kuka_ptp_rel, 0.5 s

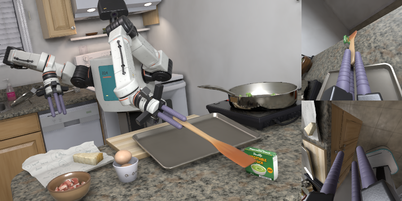R joints 140 57 57 131 87 68 35, 505 -125 121, 32 30 -90, 28 -94 -22, 40. L joints 132 -13 -22 86 95 42 86, 776 497 140, 42 83 -35, 73 -55 -41, 13. Torso joints 667. Camera 1677 731 424, -92 -33 -21, -31 94 -13

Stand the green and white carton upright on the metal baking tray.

R: PTP_REL {A1 -0.09, A2 -0.02, A3 -0.06, A4 0.04, A5 -0.10, A6 -0.12, A7 0.10}
L: PTP_REL {A1 1.34, A2 1.02, A3 1.44, A4 -0.15, A5 -1.62, A6 1.73, A7 -1.13}
L: GRIP(6.6)
SET_torso({t1 1.0})
